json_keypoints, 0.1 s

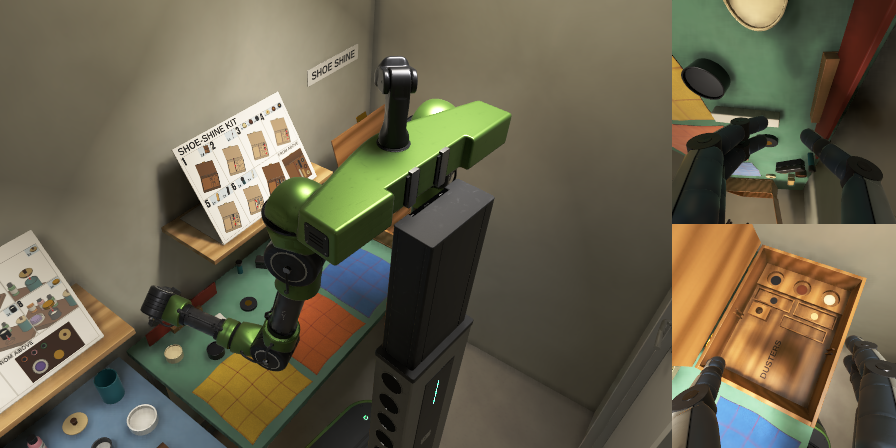R 341 -557 1063, 29 -41 -87, -82 -58 0, 126, tips 0 -75 146, 12 74 147, -12 74 147. L 541 286 934, -1 -49 -87, 100 0 -1, 35, tips 0 27 146, 12 -26 146, -12 -26 146. Base. Camera -532 749 2240, 52 -54 -66, -72 -70 0
{"right": {"points": [306.7, -508.3, 1167.0, 401.1, -515.2, 1063.1, 281.6, -599.4, 1062.9], "thumb": [0.0, -74.9, 145.6], "index": [11.5, 73.7, 146.7], "middle": [-11.5, 73.7, 146.7]}, "left": {"points": [542.1, 344.9, 1038.8, 569.0, 285.8, 934.2, 513.8, 285.9, 934.5], "thumb": [0.0, 26.7, 145.6], "index": [11.5, -25.6, 146.3], "middle": [-11.5, -25.6, 146.3]}, "base": [0.0, 0.0, 0.000]}

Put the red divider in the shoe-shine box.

{"right": {"points": [306.4, -508.5, 1166.9, 400.9, -515.3, 1063.2, 281.4, -599.5, 1062.8], "thumb": [0.0, -74.8, 145.6], "index": [11.5, 73.6, 146.8], "middle": [-11.5, 73.6, 146.8]}, "left": {"points": [546.7, 345.1, 1036.7, 574.7, 285.0, 932.9, 519.0, 284.3, 933.2], "thumb": [0.0, 27.0, 145.7], "index": [11.5, -25.9, 146.4], "middle": [-11.5, -25.9, 146.4]}}
